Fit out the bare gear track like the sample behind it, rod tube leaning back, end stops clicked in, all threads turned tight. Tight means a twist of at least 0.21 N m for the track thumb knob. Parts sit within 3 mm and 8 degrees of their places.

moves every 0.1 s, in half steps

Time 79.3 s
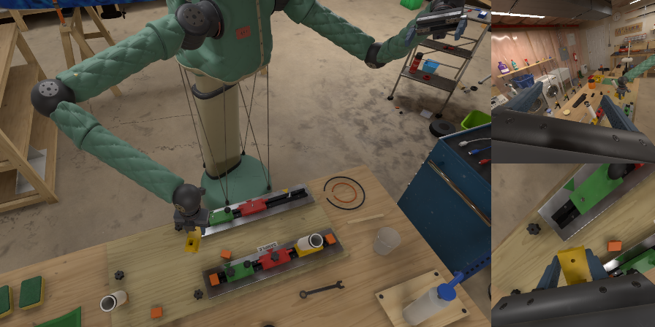C550 R456756382500600500599500486046e354649438 L627612450447507416425542551110e652701582

R596494555500534500500
R596496557500534500500e556538457
R594496556499534499500
R593494555499532499500
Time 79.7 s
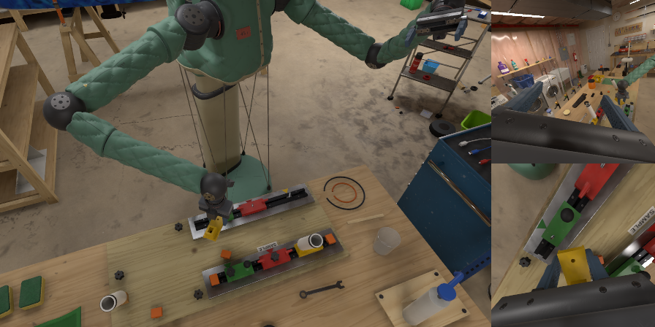C550 R475756393500600500593500462046e363655432 L627612450446507416425542551110e652701582

R596496557500534500500
R596496555500534500500
R596498555500534500500
R596498555500534500500
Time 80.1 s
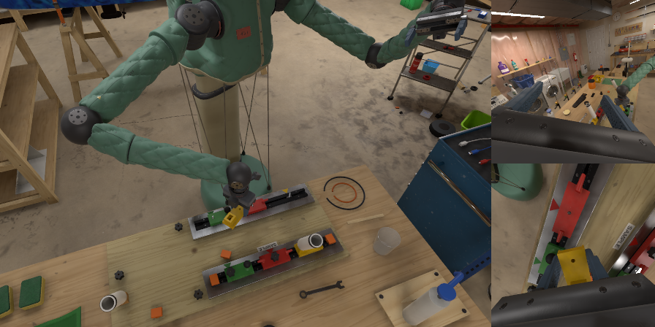C550 R493756403500600500583500444046e375664424 L627612450447507416425542551110e652701582

R597496556499534499500e585544461
R596496557499534499500e589542463
R593494555499534499500
R594496556500534500500
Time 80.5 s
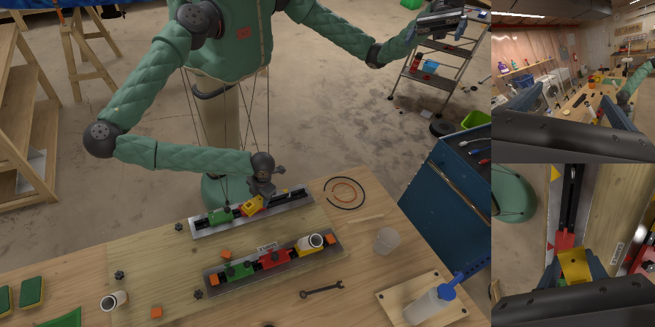C550 R515756415500600500564500424046e391672417 L627612450446507416425542551110e652701582

R594498556500534500500
R597502556500534500500
R594506553500534500500
R579516546500528500500e592544488
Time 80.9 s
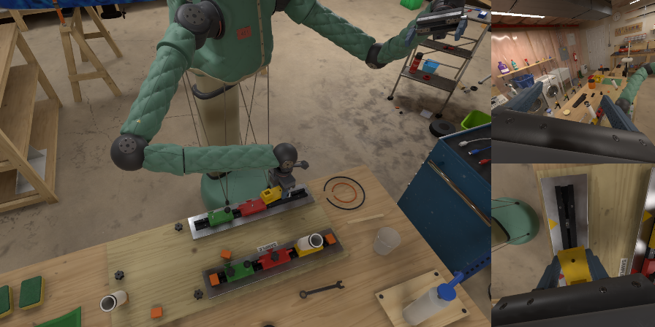C550 R534756425500600500544500410046e410681413 L627612450446507416425542551110e652701582

R563528542499522499500e579536492
R539534526499514499500e555532499
R518532513
R503520506500502500500
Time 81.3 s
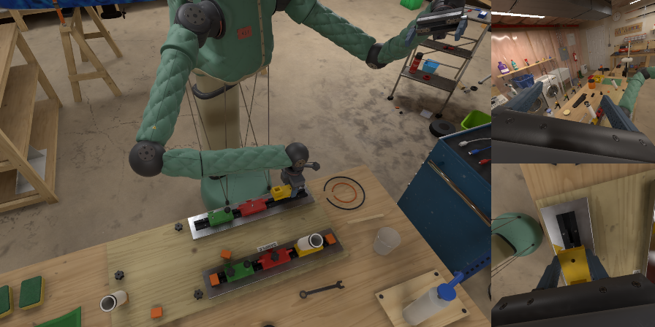C550 R544763431500600500534500406046e419687413 L627612450446507416425542551110e652700582

hold
hold
hold
R501502501
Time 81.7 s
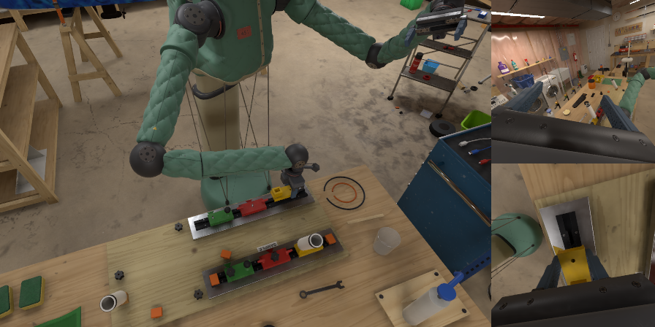C550 R544765431500600500534500406046e420688413 L627612450447507416425542551110e652700582

R500506500
R499506501
R499504501
R500504503
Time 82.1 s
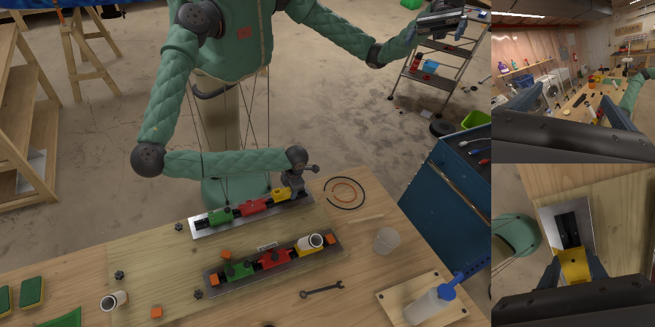C550 R544766430500600500534500406046e420688413 L627612450447507416425542551110e652700582

R500504503
hold
R500498503
hold
hold
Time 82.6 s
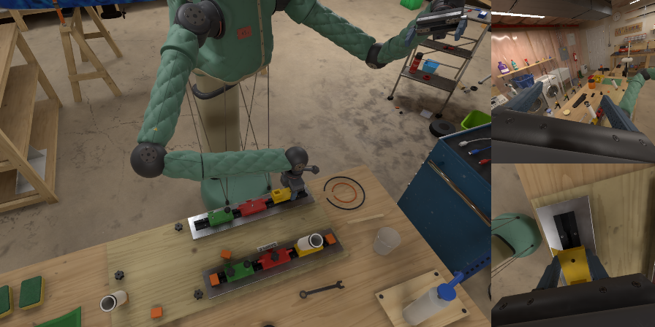C550 R544767430500600500534500406046e420689413 L627612450446507416425542551110e652700582

R501506504
R501514504
R501518504
R501516501
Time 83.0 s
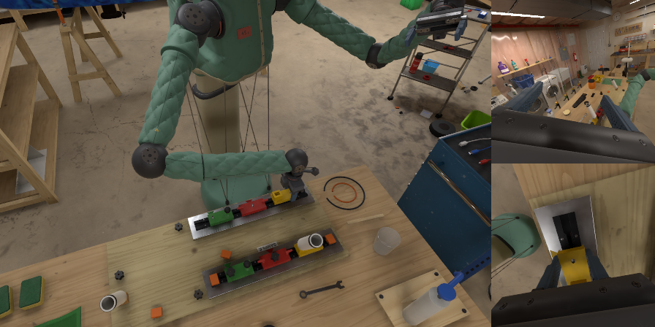C550 R544771431500600500534500406046e421690414 L627612450447507416425542551110e652700582

R500514503
R500512503
hold
hold
hold
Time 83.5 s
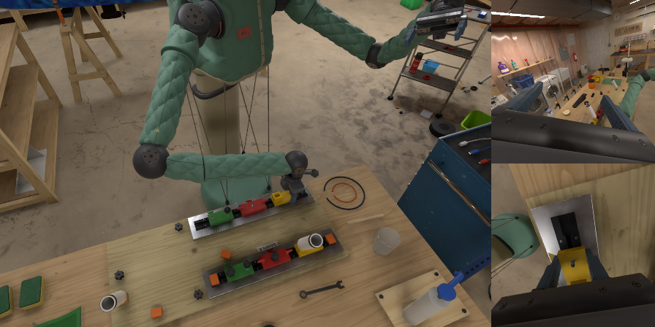C550 R544773431500600500534500406046e421691414 L627612450447507416425542551110e652700582

R500500503500500500514
hold
hold
hold
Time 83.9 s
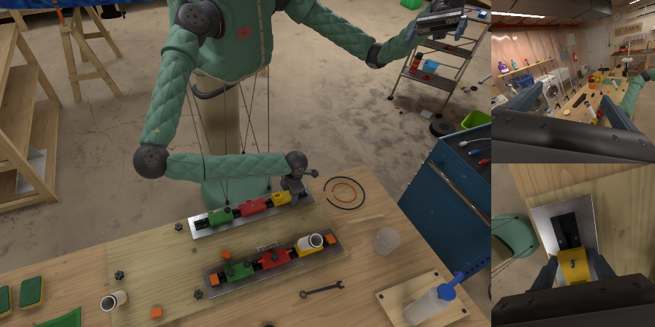C550 R544773431500600500534500406060e421692414 L627612450447507416425542551110e652701582

hold
hold
R496466501
R490438498
R476420490500498500500
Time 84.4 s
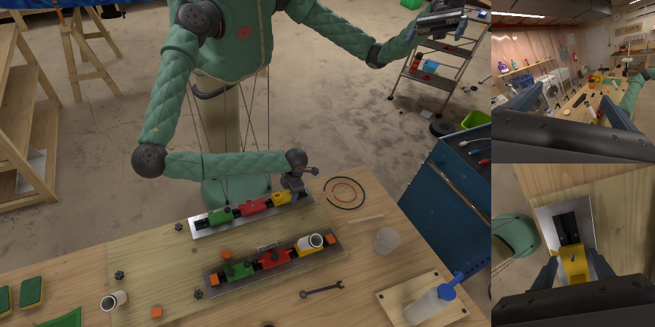C550 R543768430500600500534500406060e419689413 L627612450446507416425542551110e652700582

R458420480500496500500
R434436467500492500500
R413458460500490500500
R401480454500490500500
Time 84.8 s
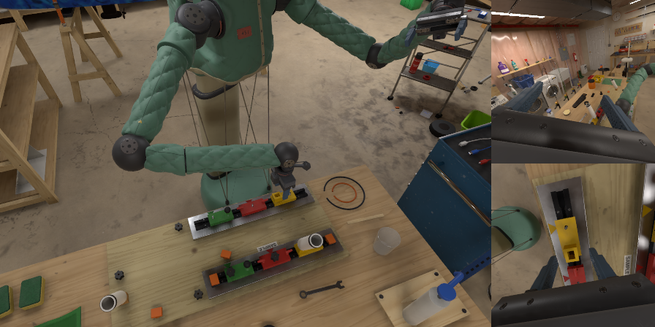C550 R531755424501600500538500408060e405680414 L627612450446507416425542551110e652700582

R397492450500490500500e418458519
R397498450501490501500e422458520
R399496451501490501500e426462525
R396496451499490501500e425460529
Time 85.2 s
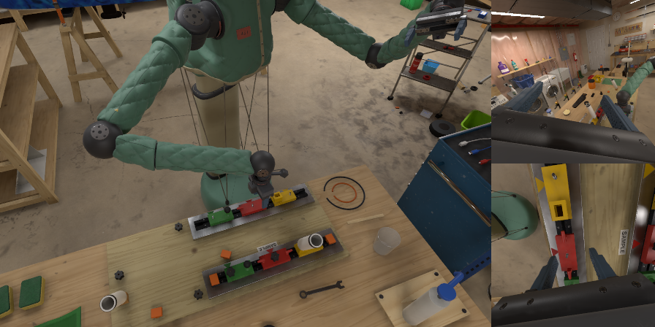C550 R510755413500600501545501411060e386670419 L627612450447507416425542551110e652701582

R396496451499490501500
R394498449500488500500
R396498451500488500500
R397496450500490500500
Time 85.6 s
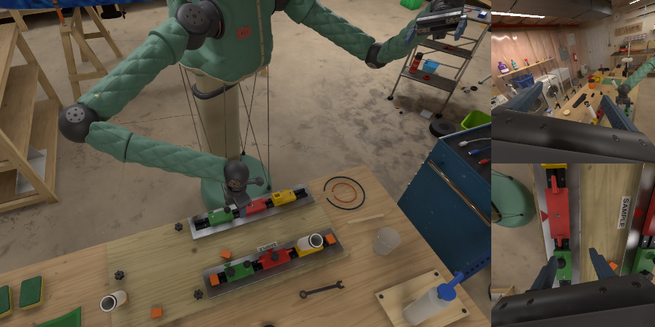C550 R488755402501600501552500415060e370661427 L627612450447507416425542551110e652701582

R394496449499490501500
R396496451499490501500
R394496449500488500500
R396496448500488500500
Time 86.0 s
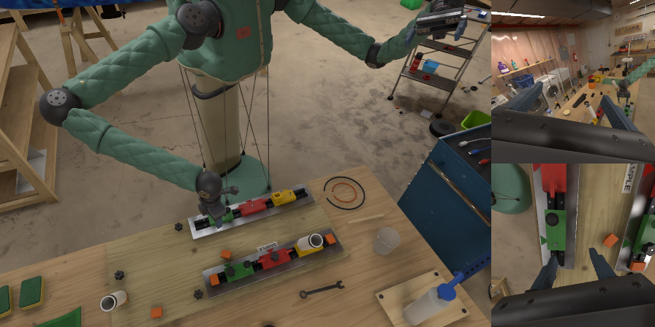C550 R467755392500600501558500419060e357652436 L627612450447507416425542551110e652701582

R396496448500490500500
R399496451499490501500
R394496449499490501500
R397498452500488500500
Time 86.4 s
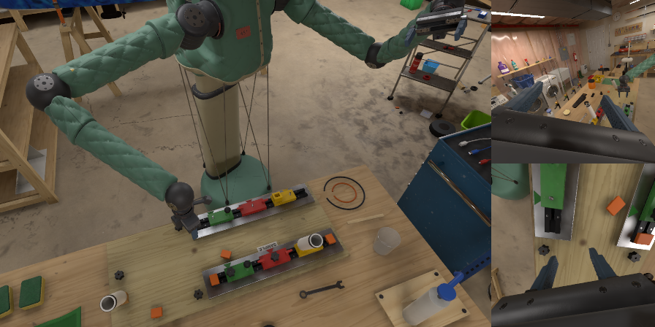C550 R446755381500600500564500423060e349644443 L627612450447507416425542551110e652701582

R396496451500490500500
R394494449500490500500
R397496450499490501500e487494513
R396496451499488501500e489498511
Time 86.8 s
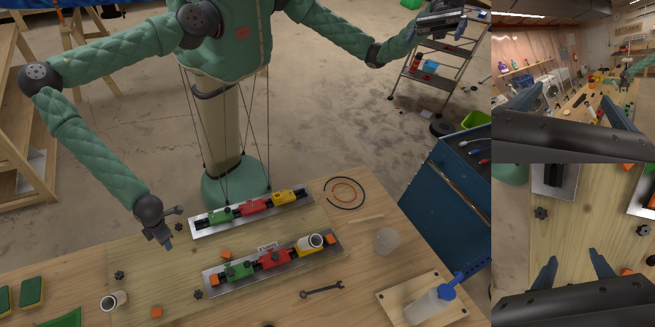C550 R426755371500600501569500428060e344639449 L627612450447507416425542551110e652701582

R399496451500488500500
R396494451500490500500
R396500451499490501500
R400506452499490501500
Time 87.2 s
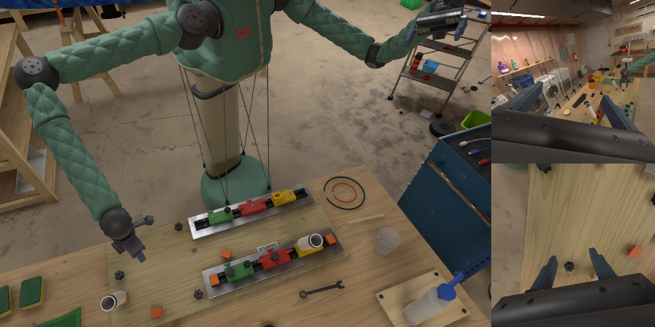C550 R403755359500600501575500434060e342636452 L627612450447507416425542551110e652701583

R406520455499490501500
R427540465500492500500
R451554478
R475556488499498501500
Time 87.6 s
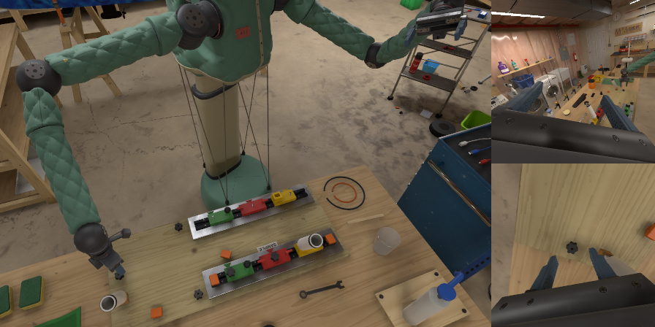C550 R387763351500600501579500439060e344639449 L627612450447507416425542551110e652701583

R490544498
R499526501
hold
hold
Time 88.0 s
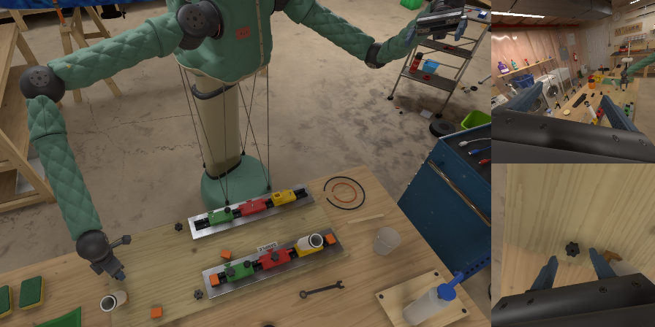C550 R386770350500600500579501439060e345641447 L627612450446507416425542551110e652701583

hold
R500512506499500499484
R500526506
R499532504500500500500
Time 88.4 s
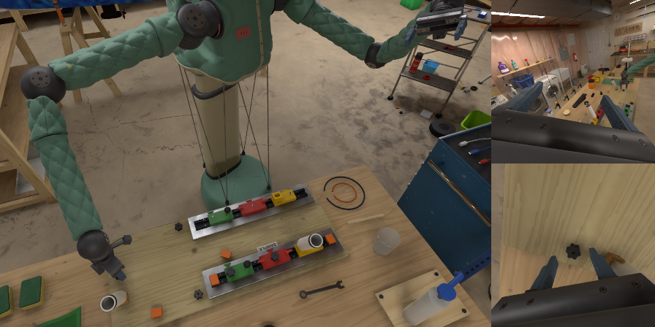C550 R385772351500600500579500439060e346642446 L627612450447507416425542551110e652701583

R499526501
R500524503
R501518504
R501508504
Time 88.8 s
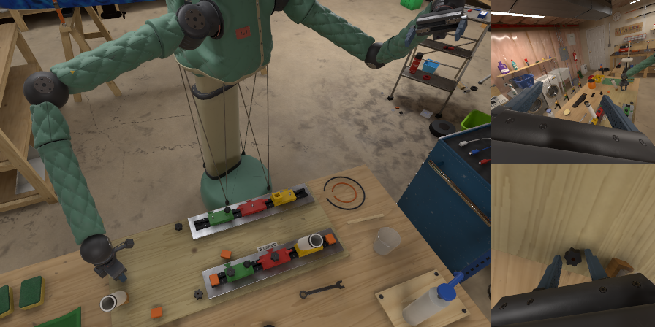C550 R385779350500600500579500439044e348645444 L627612450447507416425542551110e652701583

hold
hold
hold
R500496503500500500460
R500496503500500500460
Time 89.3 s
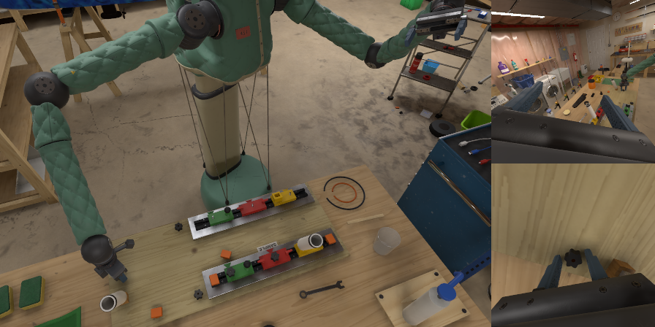C550 R386779351500600500579500439040e348645444 L627612450447507416425542551110e652701583

R500496503500500500460
hold
hold
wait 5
R500468503
